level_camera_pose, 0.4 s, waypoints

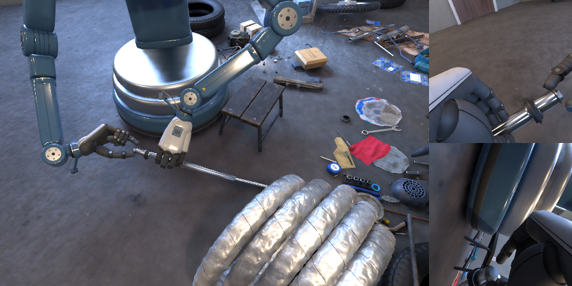R -361 834 680, 96 26 -14, 16 -7 98, 18, tips 21 39 177, 22 95 178, 9 62 105, -14 57 93, -30 55 85. L -239 868 656, -37 93 0, 17 7 98, 23, tips 22 -44 177, 29 -89 178, 6 -88 178, -18 -88 173, -40 -87 155. Camera 1002, -2 77 64, 100 3 0
R410708420596526486516493598018t500500500i500500500m500500500r500500500l500500500 L440717414463593500517507598023t500500500i500500500m500500500r500500500l500500500

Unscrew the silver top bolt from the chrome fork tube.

R410709419596525486520474595018i500500501l501500500 L440717414463593500517507598008t503473491i500512496m501509496r500503499
